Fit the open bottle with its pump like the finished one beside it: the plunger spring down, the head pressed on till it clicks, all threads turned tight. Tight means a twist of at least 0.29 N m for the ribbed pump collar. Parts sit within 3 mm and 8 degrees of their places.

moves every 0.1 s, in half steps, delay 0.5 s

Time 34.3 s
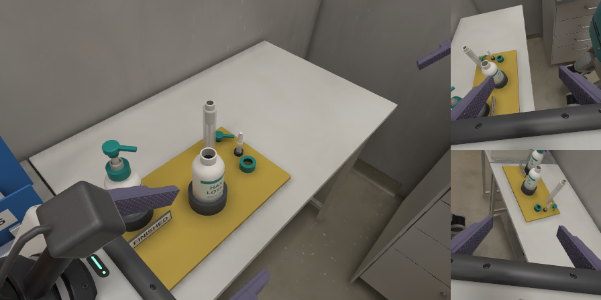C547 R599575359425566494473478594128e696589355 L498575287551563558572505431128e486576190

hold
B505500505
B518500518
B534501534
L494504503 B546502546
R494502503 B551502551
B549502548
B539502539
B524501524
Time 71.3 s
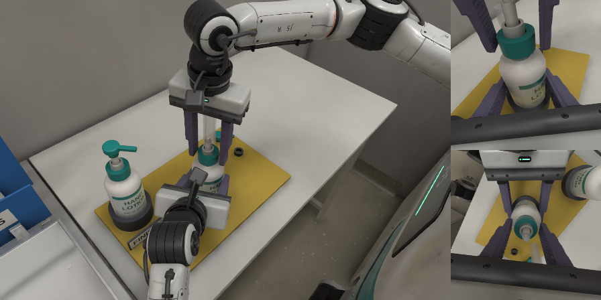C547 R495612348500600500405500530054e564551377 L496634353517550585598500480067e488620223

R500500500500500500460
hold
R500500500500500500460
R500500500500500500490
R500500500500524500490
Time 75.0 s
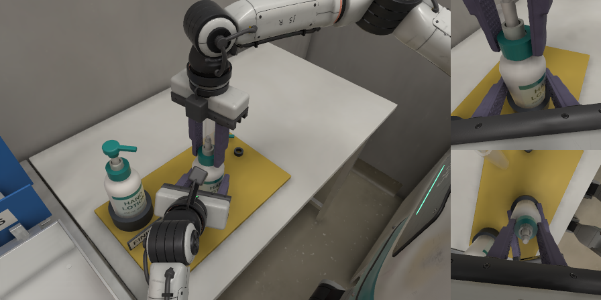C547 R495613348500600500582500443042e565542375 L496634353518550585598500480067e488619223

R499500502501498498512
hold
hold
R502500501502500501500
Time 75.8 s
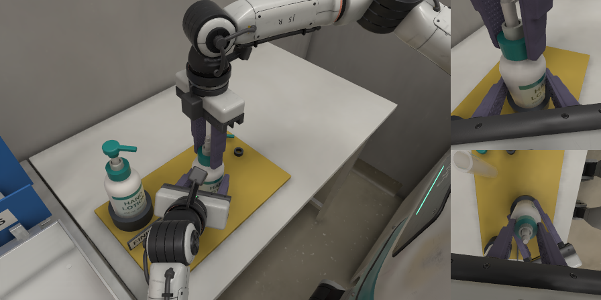C547 R495613348500600500565499424050e565541374 L496634353517550585598500480067e488619223

R501500498500392500500
R501500498500390500500
R500500500500390500500
R500500500501390498500
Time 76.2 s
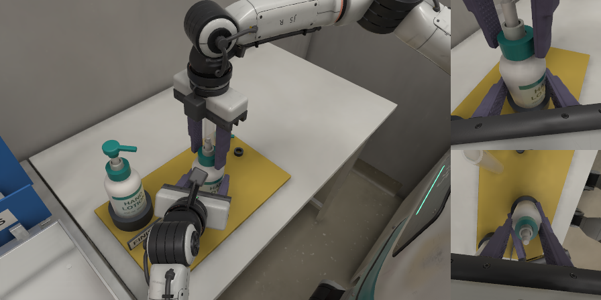C547 R495613348500600500581500441054e565542374 L496634353517550585598500480067e488619223

R500500500500390500500
R500500500500390500500
R502500501500400500500
R498500499500438500500
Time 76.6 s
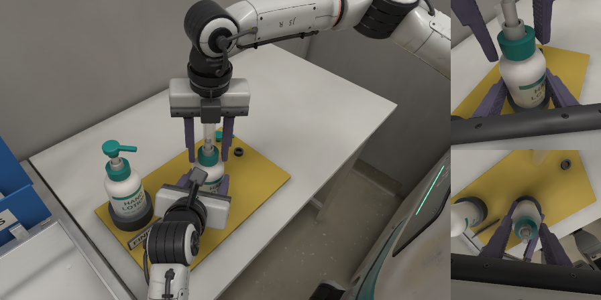C547 R495613348500600500598500520054e565544376 L496634353517550585598500480067e488619223

R500500500500478500500
R500500500500496500500
hold
hold
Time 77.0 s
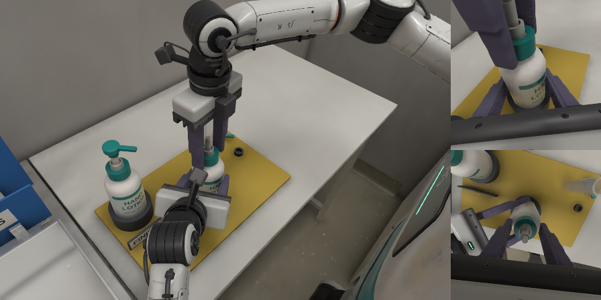C547 R495613348500600500553500585054e565547376 L496634353517550585598500480067e488619223

R500500500500500500460
R500500500500500500460
R500500500500500500460
hold
R500500500500500500460
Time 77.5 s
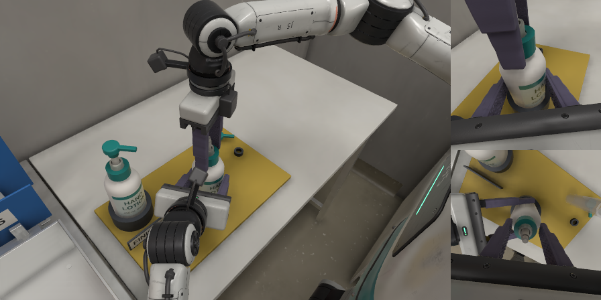C547 R495613348500600500536500593054e565548376 L496634353517550585598500480067e488619223

R500500500500500500490
R500500500500508500490
R500500500500546500490
R500500500500578500500e503486497
R500500500500558500500
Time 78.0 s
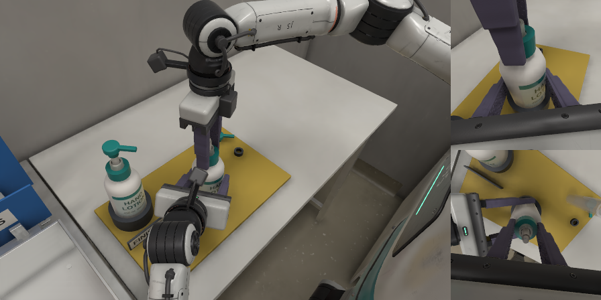C547 R495613348500600500536500593042e565548376 L496634353517550585598500480067e488619223

R500500500500522500500
hold
hold
hold
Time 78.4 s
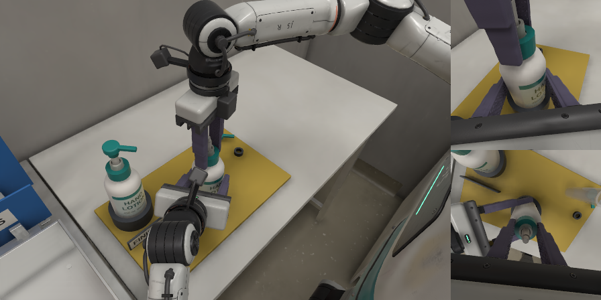C547 R495613348500600500556500583042e565548376 L496634353518550585598500480067e488619223

hold
R500500500500532500500
R500500500500558500500
R500502500500546500500
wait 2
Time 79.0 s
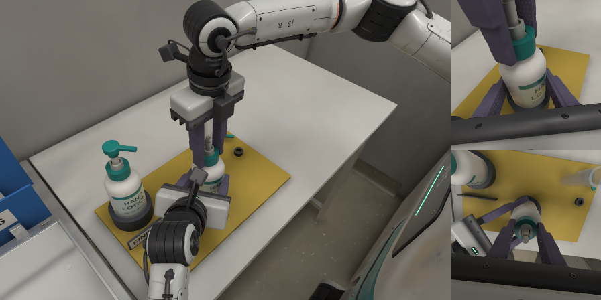C547 R495613348500600500570500572042e565546376 L496634353517550585598500480068e488620223

R499500502500506500515 L498500499500496500515
hold
hold
hold
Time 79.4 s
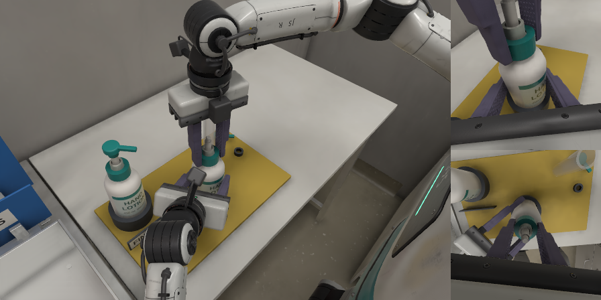C547 R495613348500600500585500552042e565545376 L496634353519550585598500478069e487619223

R500494500 L498498496
R500454500 L491480467
R500412503500496500500 L485460436
R503394513502472501500 L484446422499498502500
R504402529500446500500 L481438425497494500500e481436428
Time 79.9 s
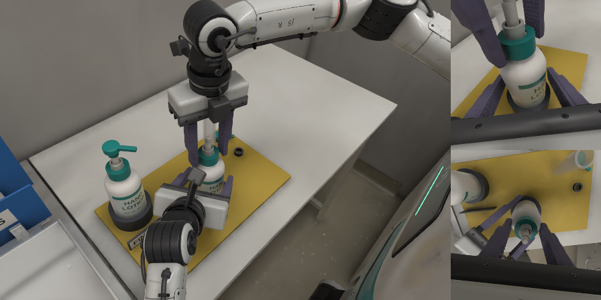C547 R495613348500600500586500550057e565545375 L496634353519550585598500478084e488619223

R507438558501430498500 L478432433496492499500e482432436
R511478579501424498500 L476426441494490501500e497464459
R510510589500416500500 L470420452494488501500e522536511
R511534591500408500500 L459416459494486501500e538598580
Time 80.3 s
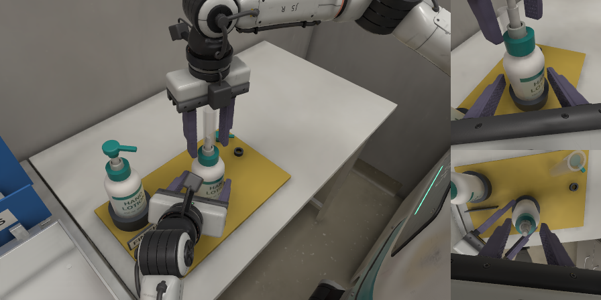C547 R495603349500600500586500551057e565541374 L494629346518550585598500480084e487616216

R511556591500402500500 L443420472493486499500e528602642
R509570593500398500500 L428424493493486499500e499556669
R509584590502406501500 L426444509494488501500e479510633
R510596583502424501500 L430474513496492499500e477488566
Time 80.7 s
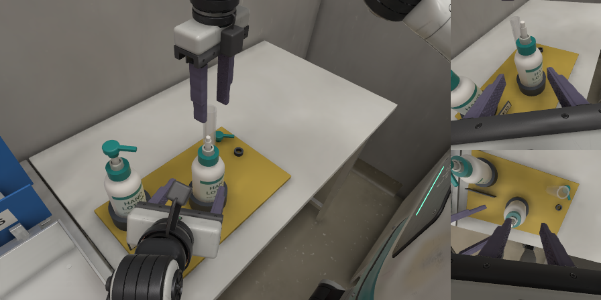C547 R496589360500600500553500585057e568537375 L489614330512552584599500486084e484604203

R508604569500450500500 L450494508497494500500e485488521
R507612558501478498500 L476500504
R504608542 L494500501
R502594523502500501500
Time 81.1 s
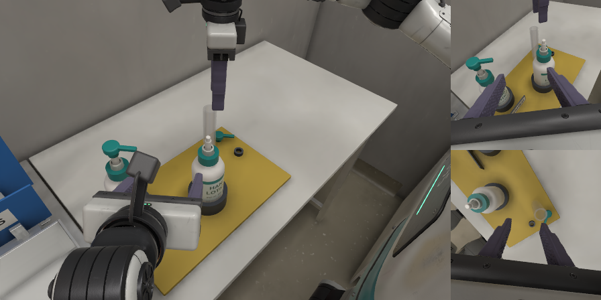C547 R499600380500600499484501599057e573544383 L478597324503556583600500496084e489621227

R499566507 L500500500
R500532503
R500508500
hold
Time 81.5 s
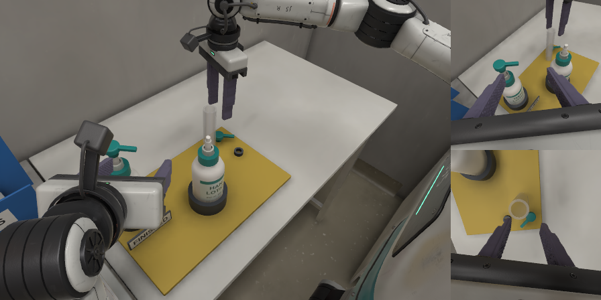C547 R501623395501600499447501585057e575557388 L467594326500558582600500500084e485619236

R500500500
hold
hold
hold
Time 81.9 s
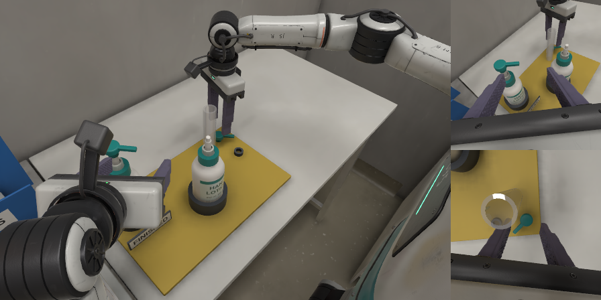C547 R501637398500600500447500585057e575564388 L467594326500557582600500500084e485619236

R499526502500500500493
R499552502
R497556500
R497540500
R500522500
hold
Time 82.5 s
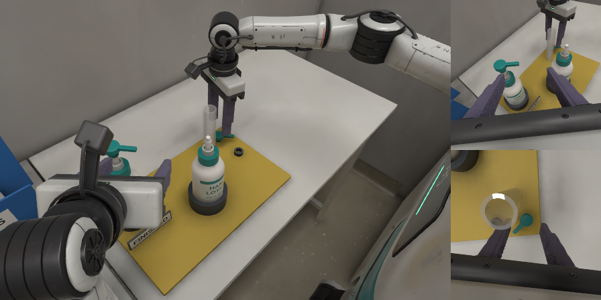C547 R501638399500600500447500585057e575564388 L467593326500557582600500500084e485619236

hold
hold
hold
hold
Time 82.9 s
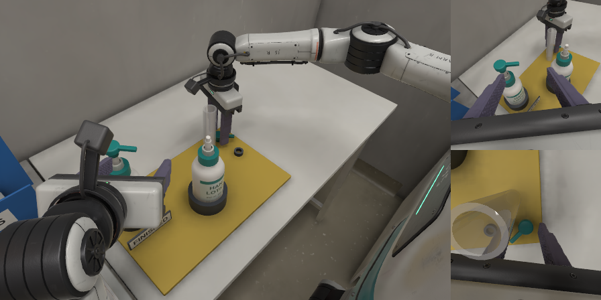C547 R501648399500600500447500585050e574569387 L467594326500557582600500500084e485619236

R500500500500502500460
R500500500500500500460
R500500500500500500460
R500500500500500500460
R500500500500500500490
R500500500500500500490
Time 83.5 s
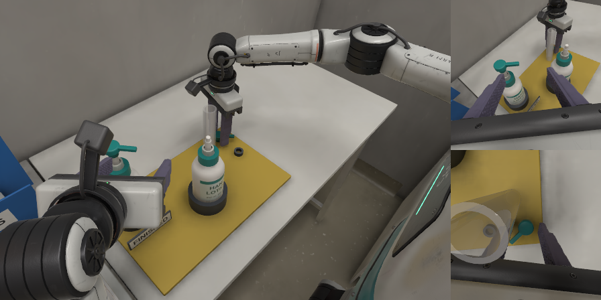C547 R501649399500600500447500585050e574570387 L467593326500557582600500500084e485619236

R503486497500502500490
R506464492
R515442481500506500500
R525428463498512499500
R531416450498518499500
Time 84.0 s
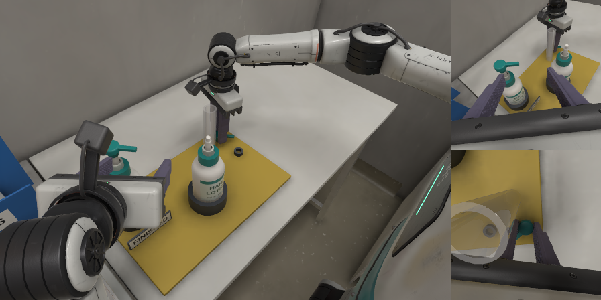C547 R501649399500600500448500585028e574570387 L467594326500557582600500500084e485619236

R531412437498524499500
R528410428498528499500
R524410424498530499500
R517412419498530499500
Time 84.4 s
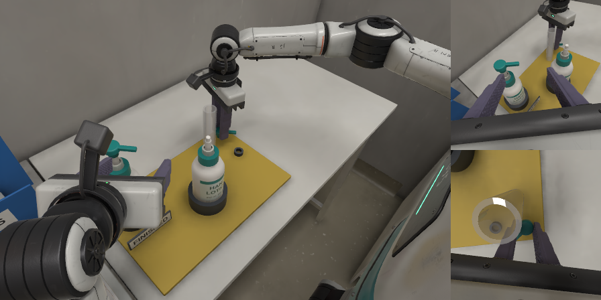C547 R502644398500600500449500586028e577566390 L467594326500557582600500500084e485619236

R513416415498532499500
R507418413500532497500e482446475
R501420410500532497500
R491424410498530499500
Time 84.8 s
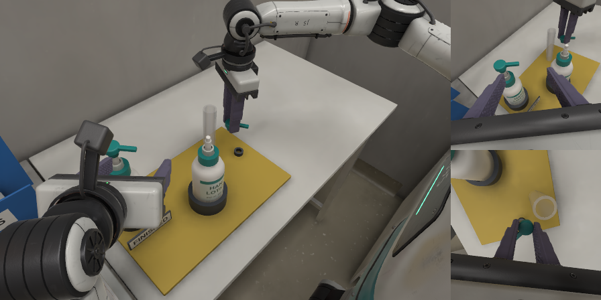C547 R508623384499600500465499594028e583556393 L467593326500557582600500500084e485619236

R478432410499526502500
R466450425500522500500
R454476455500518500500
R452502486499512502500
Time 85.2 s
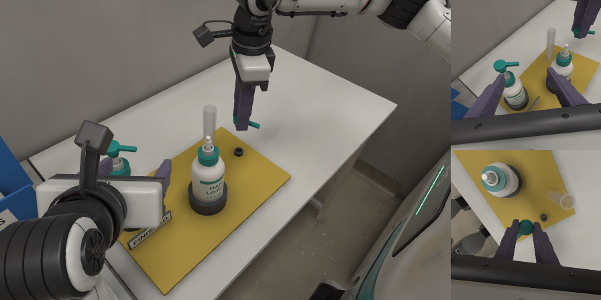C547 R511604366500600500488500599028e582545390 L467594326500557582600500500084e485619236

R461522510499508502500
R475524515
R487516510500502500500
R495506503
